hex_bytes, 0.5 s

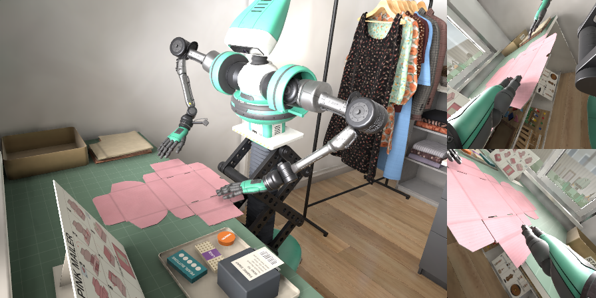R -196 663 1461, -7 99 -11, -53 -13 -84, 29, tips 55 104 74, 26 143 97, 5 153 102, -18 144 97, -40 123 85. L 97 696 1107, -26 97 4, 94 26 -22, 30, tips 55 -104 74, 27 -143 96, 4 -154 101, -17 -145 97, -39 -121 88. Base. Camera 1440, 1 39 92, 100 -3 0

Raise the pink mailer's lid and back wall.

7718EC7378EA800801B13800800800800800800800800800800800800800800800B0771688C8058DEB30B398008008008008008008017EF7EF800800800800800800800800800
